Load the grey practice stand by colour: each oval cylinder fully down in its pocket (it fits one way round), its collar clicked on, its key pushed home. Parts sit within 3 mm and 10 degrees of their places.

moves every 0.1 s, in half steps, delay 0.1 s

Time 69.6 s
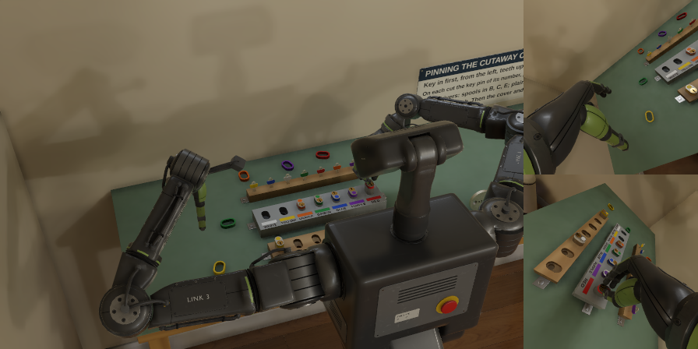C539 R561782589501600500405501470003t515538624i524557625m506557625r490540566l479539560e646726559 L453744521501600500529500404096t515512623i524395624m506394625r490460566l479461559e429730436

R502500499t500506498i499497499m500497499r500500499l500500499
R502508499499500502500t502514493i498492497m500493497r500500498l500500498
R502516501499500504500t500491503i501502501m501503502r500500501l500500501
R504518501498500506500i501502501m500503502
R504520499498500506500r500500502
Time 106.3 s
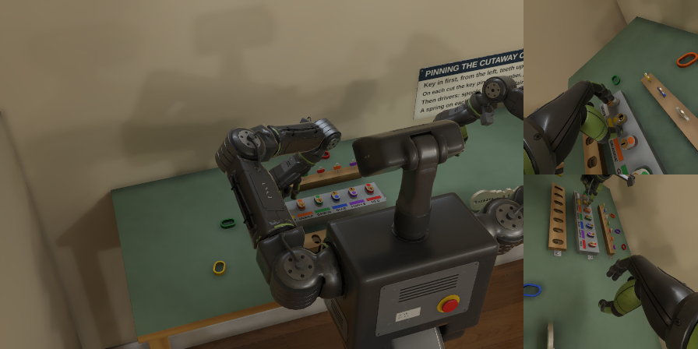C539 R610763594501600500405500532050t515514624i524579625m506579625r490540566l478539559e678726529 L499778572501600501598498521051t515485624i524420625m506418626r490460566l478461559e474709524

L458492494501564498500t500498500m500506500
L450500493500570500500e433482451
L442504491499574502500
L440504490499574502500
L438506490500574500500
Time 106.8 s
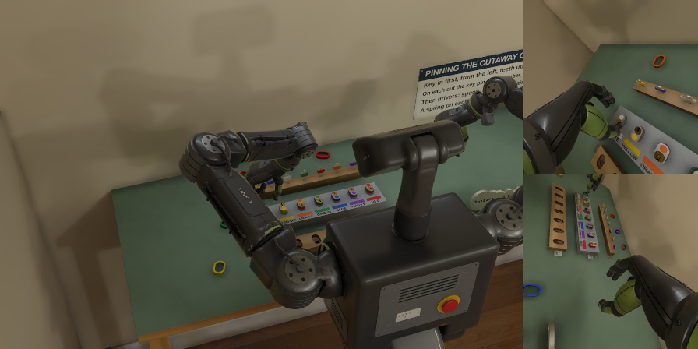C539 R610763594501600500405500532050t515514624i524579625m506579625r490540566l478539559e678726529 L487778571502600500593498463044t515483624i524423626m506424626r490460566l478461559e454706509

L438506490500572500500
L443508489502572501500e430518412
L449508489502572501500e441520413
L459508492500566500500
L468514495500556500500
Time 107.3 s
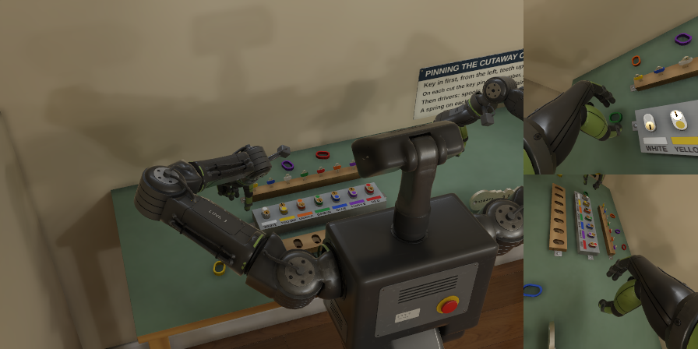C539 R610763594501600500405500532050t515514624i524579625m506579625r490540566l478539559e678726529 L472780569502600500549499413044t515483624i524423626m506424626r490460566l478461559e436711487

L473526494502534501500
L473536494e483540480
L481540494500502500500e489538495
L490542497
L496524499
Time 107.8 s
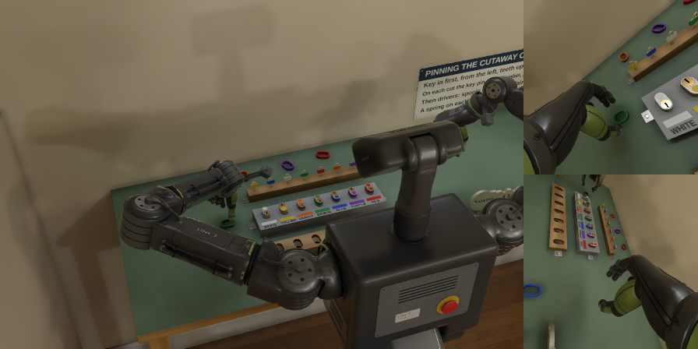C539 R610763594501600500405500532050t515514624i524579625m506579625r490540566l478539559e678726529 L466789568502600500530499404044t515483624i524423626m506424626r490460566l478461559e432720482

hold
hold
hold
L501498498
hold
L501506498
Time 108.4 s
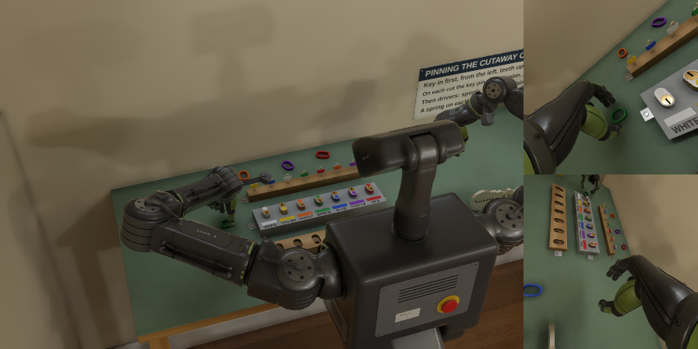C539 R610763594501600500405500532050t515514624i524579625m506579625r490540566l478539559e678726529 L465791568502600500530500405044t515483624i524423626m506424626r490460566l478461559e432720482

L501516498500498500500
L500524500
L498528501500498500500
L498522499500498500500
hold
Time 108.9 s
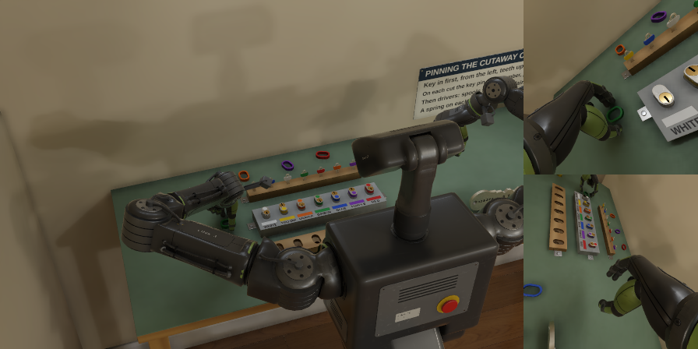C539 R610763594501600500405500532050t515514624i524579625m506579625r490540566l478539559e678726529 L465797569502600500531500405044t515483624i524424626m506424625r490460566l478461559e432723484

hold
hold
Lt500489500i500513500m500512500
hold
Lt500489500i500512500m500513500
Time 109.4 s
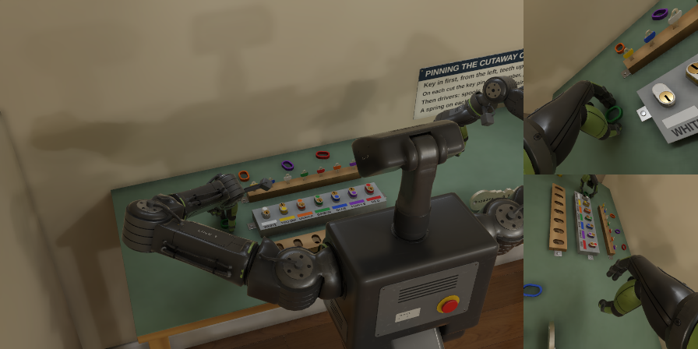C539 R610763594501600500405500532050t515514624i524579625m506579625r490540566l478539559e678726529 L465797569502600500532500405028t515475625i524432626m506432626r490460566l478461559e432723484

Lt500499500m500503500
Lt501495499i500503499m500502499
Lt501489497i499504498m500504498r500500497l501499498
Lt502484495i499506497m500506497
Lt501486496i499507498r500500497l501499497
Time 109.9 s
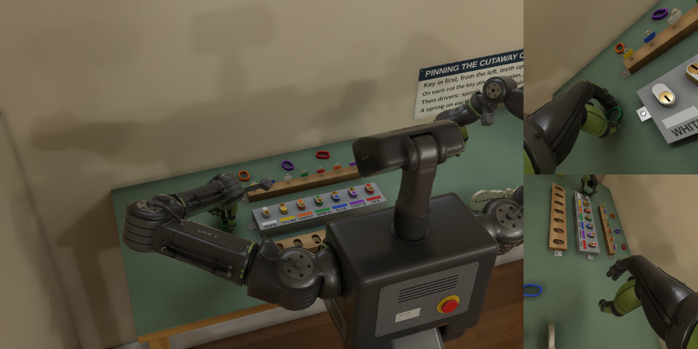C539 R610763594501600500405500532050t515514624i524579625m506579625r490540566l478539559e678726529 L465797569502600500532500405024t515474624i524435625m506434625r490460564l479460558e432723484

Lt501485496i499509498m500508497r500500497
Lr500500497l500500498
Lr500500497l500500498
hold
Lr500499497l500499498
L502486499
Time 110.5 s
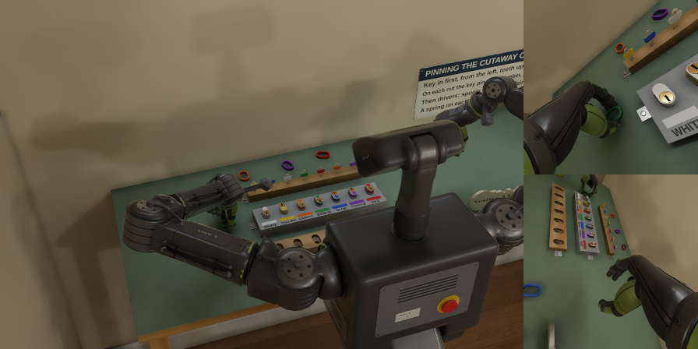C539 R610763594501600500405500532050t515514624i524579625m506579625r490540566l478539559e678726529 L465797569502600500532500405024t515474624i524435626m507434625r490460560l479460554e432723484

L506458500
L518440503500506500500r499499498l500499498e506468500
L534444504500518500500
L552456507500538500500
L568468510500558500500r500498499l500500499
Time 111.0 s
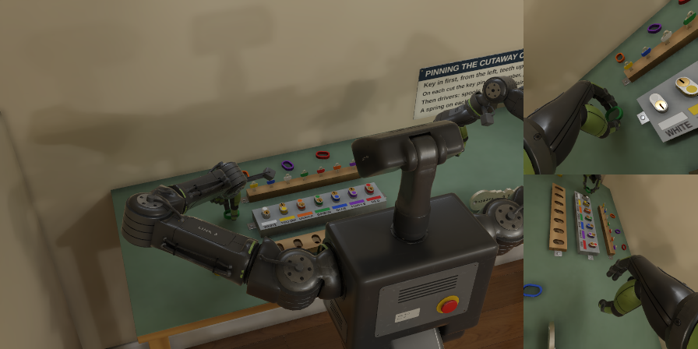C539 R610763594501600500405500532050t515514624i524579625m506579625r490540566l478539559e678726529 L471786570502600500522499402024t515474624i524435626m507434625r490459556l478458552e434717484

L580476512500570500500
L588478514500574500500
L593478516500576500500
L595478516500574500500
L595476516502574499500
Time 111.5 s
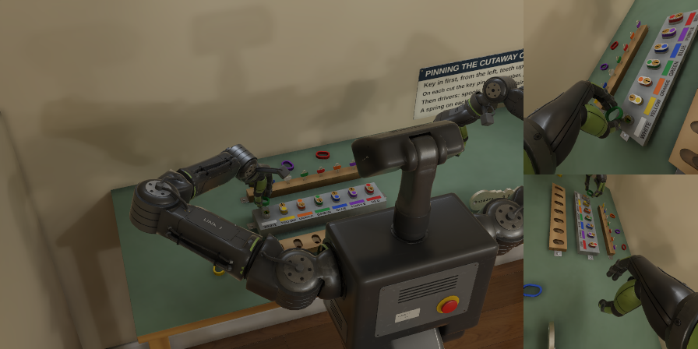C539 R610763594501600500405501532050t515514624i524579625m506579625r490540566l478539559e678726529 L494780574501600498457499410024t515474624i524435626m507434625r490457556l478458551e439716495

L594478514501574498500
L588480512500572500500e544524568
L582484512500572500500e551526568
L566490509500564500500e549526559
L544500505500546500500
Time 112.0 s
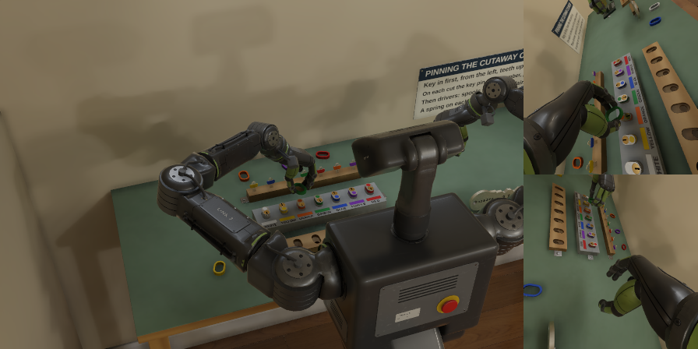C539 R610763594501600500405500532050t515514624i524579625m506579625r490540566l478539559e678726529 L519775578500600498410499456024t515474624i524435626m507434625r490457556l478458551e451722512

L529512502502526499500
L523524501502510499500
L516532501
L509538498
L502530499
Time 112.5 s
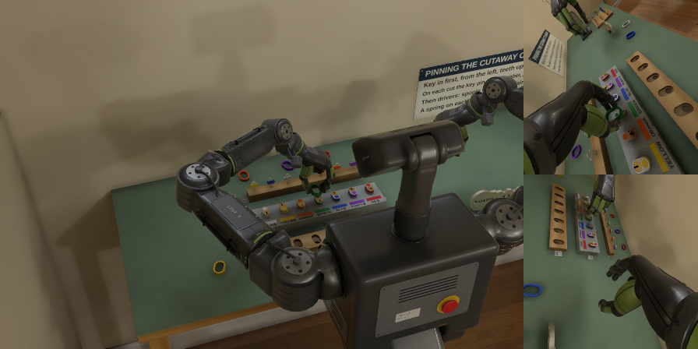C539 R610763594501600500405500532050t515514624i524579625m506579625r490540566l478539559e678726529 L526781579500600499404500472024t515474624i524435626m507434625r490457556l478458551e455728517

L499514498
hold
hold
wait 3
L499496498
hold
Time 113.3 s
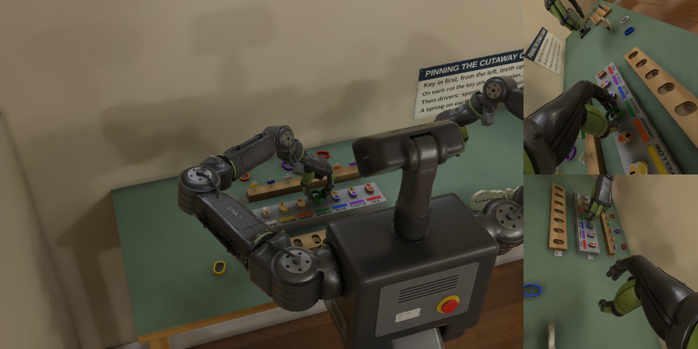C539 R610763594501600500405500532050t515514624i524579625m506579625r490540566l478539559e678726529 L526784579500600499404500472024t515474624i524435626m507434625r490457556l478458551e455729517

hold
hold
L502502499497502497500
L504508499496504493500
L504514499
L501514498
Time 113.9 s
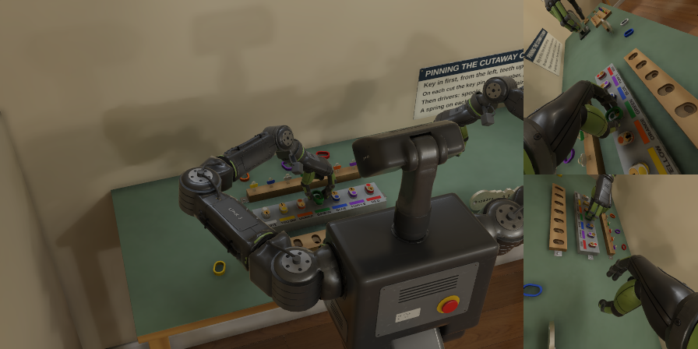C539 R610763594501600500405500532050t515514624i524579625m506579625r490540566l478539559e678726529 L527785579503600497404503474024t515474624i524435626m507434625r490457556l478458551e456731518

L499516498
L497518497e503504503
L497510497
L497502497500500500500
hold
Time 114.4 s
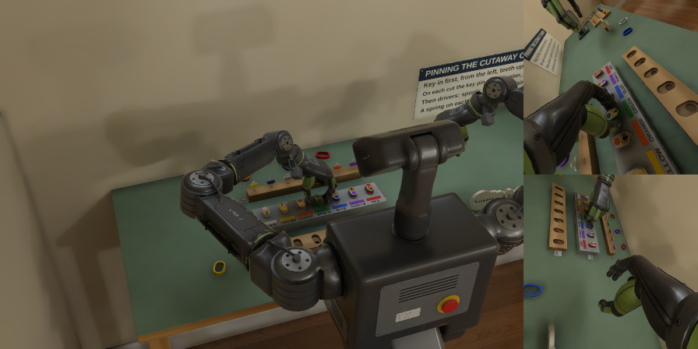C539 R610763594501600500405500532050t515514624i524579625m506579625r490540566l478539559e678726529 L527789579504600497404503474024t515474624i524435626m507434625r490457556l478458551e456732518

hold
Lt501493499i499505499m500504499
Lt500499500i500501500m500501500
Lt500502500i500498500m500498500
Lt500504500i500496500m500496500
Lt500506500i500492500m500494500r500501502l500501501
Lt500503500i499493499m500494500r500504503l501503503
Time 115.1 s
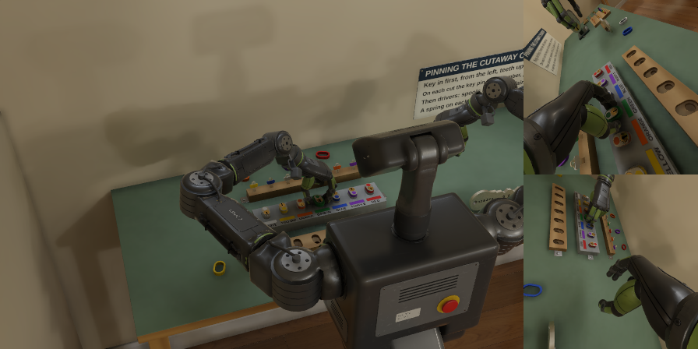C539 R610763594501600500405500532050t515514624i524579625m506579625r490540566l478539559e678726529 L527789579504600497404503474032t515478624i524430626m507431625r490457556l478458551e456732518

Li499497499m500494500r500501505l500501504
Lr500501504l501501503
L502488499501500502500i500501500m499494500r500499505l500499504
L502472499502498507500m499494501r500501505l501501504
L502468499502498507500t500489500i500511500m500498500r500501504l501501504
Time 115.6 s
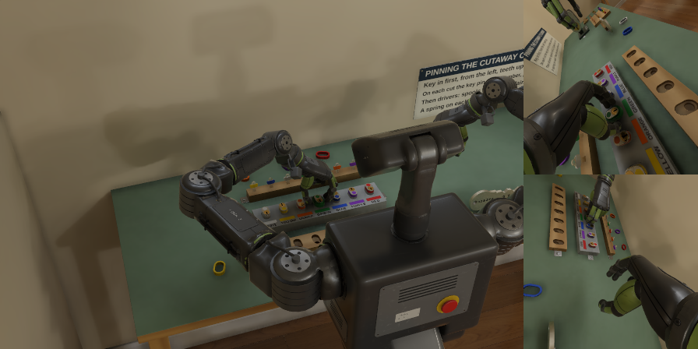C539 R610763594501600500405500532050t515514624i524579625m506579625r490540566l478539559e678726529 L527786579501600498404501473038t515479624i524427625m506425625r490459564l478460557e456730518

L501480498t501497500i500501500m500502500
Lt501493498i500502499m500506499r500500498l500499499
Lt500496500i500505500m500509500r500500501l500499500
Lt500498500i500504500m500511500l500500501
Li500504501m500504501
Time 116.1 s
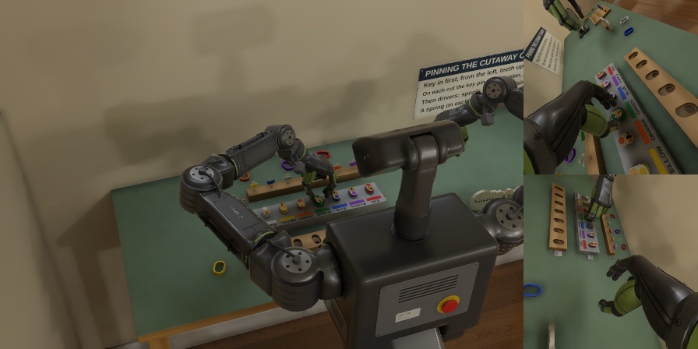C539 R610763594501600500405500532050t515514624i524579625m506579625r490540566l478539559e678726529 L527784579500600498404500473020t515470624i524435625m506434625r490460566l479461559e456729518

Lt500498500i500503500m500504500
Lt500498500i500502500m500500499r500500499
Lt500494499i499504499m500503499r500500497l500500497
Lt500501500i500501500m500501500r500499500l500500499
Lt500497499i500503499m500502500r500499499l500500499
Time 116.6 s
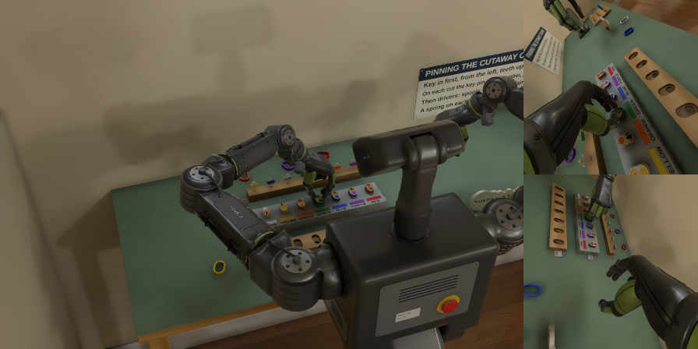C539 R610763594501600500405500532050t515514624i524579625m506579625r490540566l478539559e678726529 L527784579500600498404500473014t515468624i523439625m506438625r490460565l478461558e456729518

Lt500501500i501500500m500499500r500500501l500500501
Lt500496499i500502499m500501499r500500499l501500500
Lt500496500r500500497l501499497
Ll501499497
Lt500498499m500501500r500500497
Lt500502501i500498501m500498501r500500503l500501503
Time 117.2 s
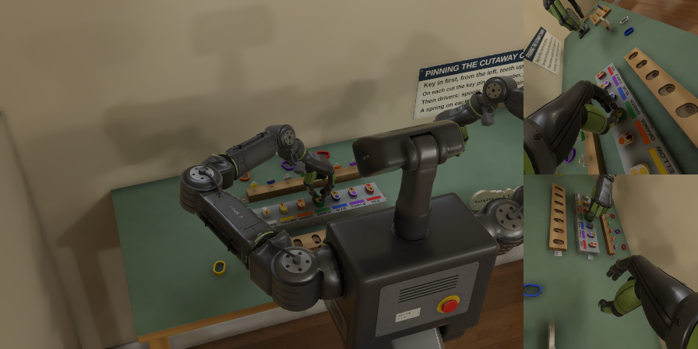C539 R610763594501600500405500532050t515514624i524579625m506579625r490540566l478539559e678726529 L527784579500600498404500473008t515463623i524441624m506439624r490460562l479460556e456729518

Lt500505501m500499501r500500504
Li500498501m500500501
hold
hold
hold
L499504498502498501500
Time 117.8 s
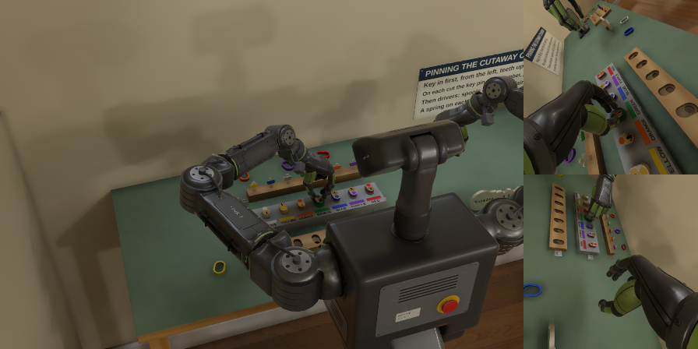C539 R610763594501600500405500532050t515514624i524579625m506579625r490540566l478539559e678726529 L527784579500600498404500473014t515468624i524439625m506439625r490460566l479461559e456729518

L501508498
L499512498501500496500
L499514498502500494500
L497516497502500494500
L497518497502500494500
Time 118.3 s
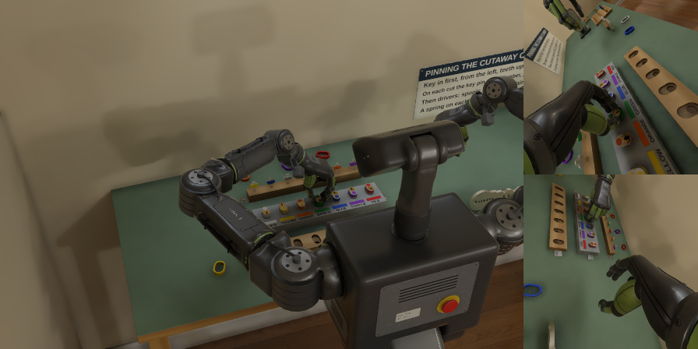C539 R610763594501600500405500532050t515514624i524579625m506579625r490540566l478539559e678726529 L527787579504600500404504472015t515469624i524438625m506439624r490460566l479461559e455731517

L497524497502500494500
L497528497502500494500m501498502
L497536497500500494500t500495499i500503499m500501500
L497542495500500494500t501487497i499507498m500504499r500500497l500499498e498522499
Lt501479493i498511496m499508496l501500497e497516497
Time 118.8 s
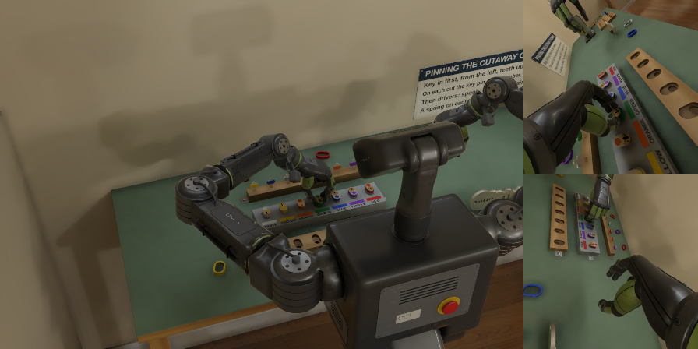C539 R610763594501600501405500532050t515514624i524579625m506579625r490540566l478539559e678726529 L527787580509600503405510471014t516468623i524439625m506439624r490460565l479461559e453734516

L499542496t502472490i497514495m499512495r500500497l501500497
Lt503473490r500500497l501499498
Lt503473489l500500498
L501538498496502499500t503475490m500510496r500500497l500500498
L501520498t503477492i499512496l500500498
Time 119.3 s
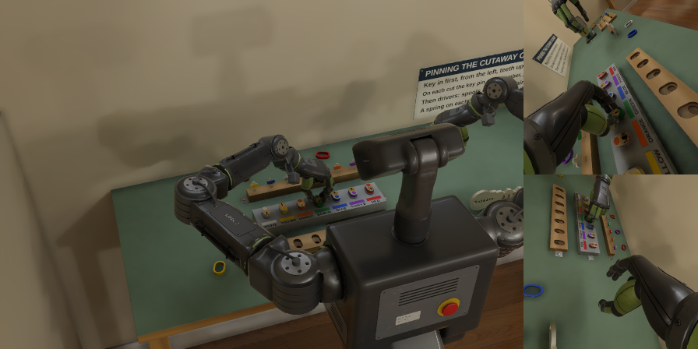C539 R610763593501600501405500532050t515514624i524579625m506579625r490540566l478539559e678726529 L527787579509600503405510471012t515467623i523439625m505440624r491460561l479461555e453733515

L500498500t502483495i499509497m500507498
L499468504496500505500t500494498i500503499m500502499r500500501l500500501
L493440508496498513500t499501500i499498500m500499500
L478436516496486513500t499513502i500488502m500492501r500500502
L458452527497470510500t499525503i500478501m500479502r500500503l500500502e500454494
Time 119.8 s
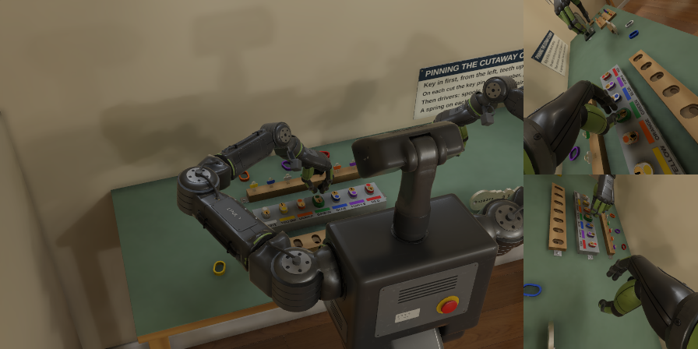C539 R610763594501600500405500532050t515514624i524579625m506579625r490540566l478539559e678726529 L525778582502600499405501468012t515466623i523438625m506439624r491460561l479461555e455726517

L435474541499452504500t500522501i501480500m500479501r499499503l501501502e489466486
L423490554500440500500i501486500r499499503l501501503e489472486
L417498561500438500500t500507500r500500502l500500502
L417496561502438501500r500500502l500500502
L415498560502438501500
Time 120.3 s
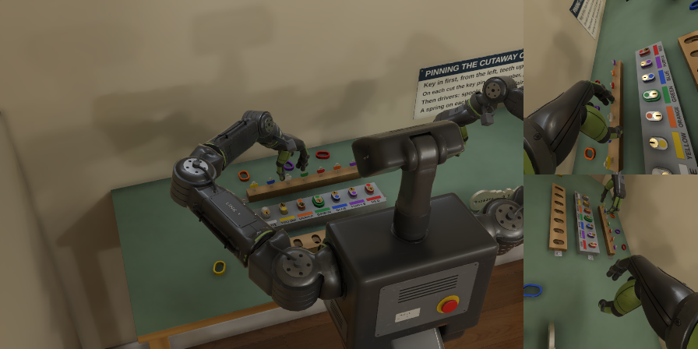C539 R610763594501600500405501532050t515514624i524579625m506579625r490540566l478539559e678726529 L505775597501600498435499424055t515488624i524418625m506418625r490460565l479461558e453719514

L415496560502438501500r500500501l500500501
L417498561502438501500e519484512
L419498559502438501500e528480517
L431500550502440501500
L444506540502444501500
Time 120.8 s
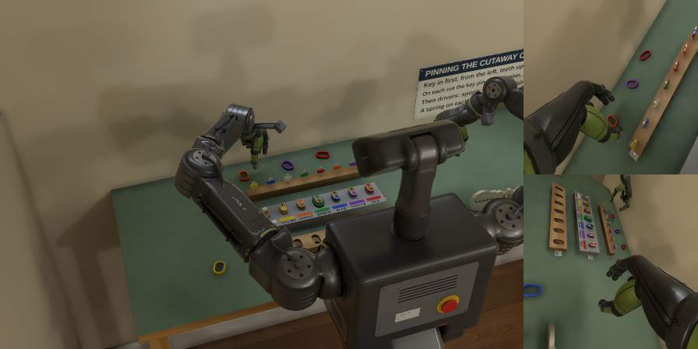C539 R610763594501600500405500532050t515514624i524579625m506579625r490540566l478539559e678726529 L484775613503600499487499401055t515488624i524418625m506418625r490460566l479461559e458716517

L460518530501464502500
L471530520
L482542511502498501500
L489548503
L496548499
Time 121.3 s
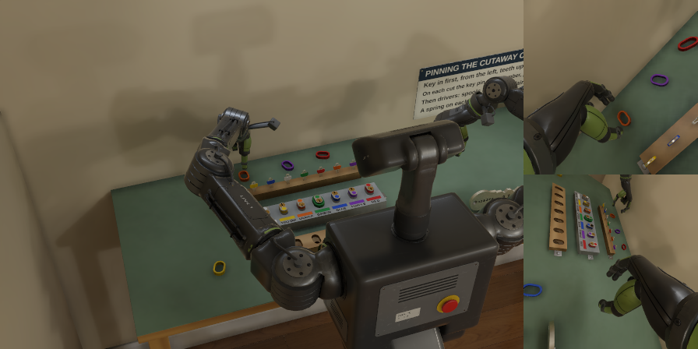C539 R610763594501600500405500532050t515514624i524579625m506579625r490540566l478539559e678726529 L476785619502600500504500400055t515488624i524418625m506418625r490460566l479461559e461721521

L499542498
L501526498e507512506
Le505502504
hold
hold
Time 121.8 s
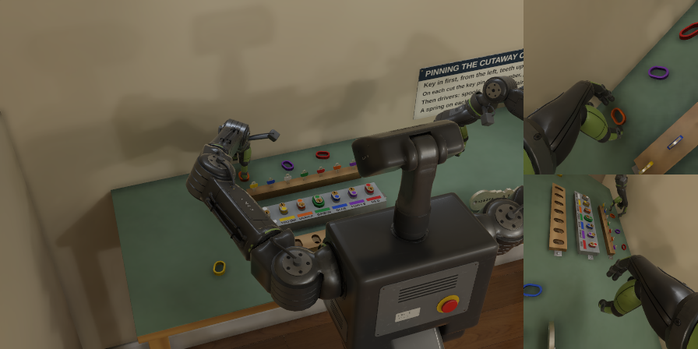C539 R610763594501600500405500532050t515514624i524579625m506579625r490540566l478539559e678726529 L476790619502600500504500400055t515488624i524418625m506418625r490460566l479461559e462724522

hold
hold
L497508497500484500500
L497518497500468500500e514502510
L499524498500472500500
L497526497500484500500t500494500i500506500m501505501
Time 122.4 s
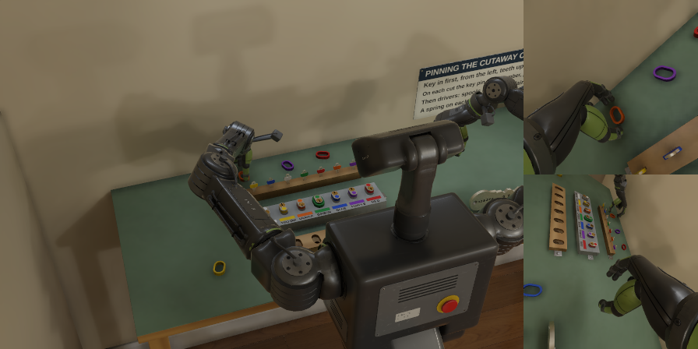C539 R610763594501600500405500532050t515514624i524579625m506579625r490540566l478539559e678726529 L476794619502600500520500402055t515488624i524418625m506418625r490460566l479461559e464724523

L497518497t500488500i500512500m501511501
Lt500488500i500512500m500512500
Lt500499500i500501500m500501500
Lt501496499i500501499m500502499r500500499l500500499
Lt501489498i499503499m500504498r500500497l501500497
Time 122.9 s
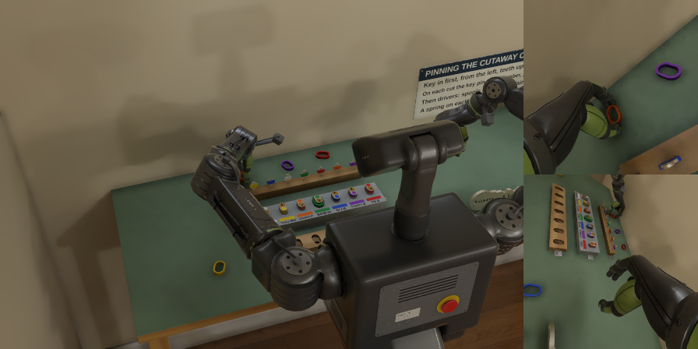C539 R610763594501600500405500532050t515514624i524579625m506579625r490540566l478539559e678726529 L476797619502600500523499403039t515480624i524427625m506426626r490460566l478461559e464725523

Lt501487498i499506499m500507498
Lr500500497l501499497
Lt500487497i500507499m500509498r500500497l501499497
Lt500489498i500506499m500508498
Lt500491498i500505499m500507498r500500497l500500498
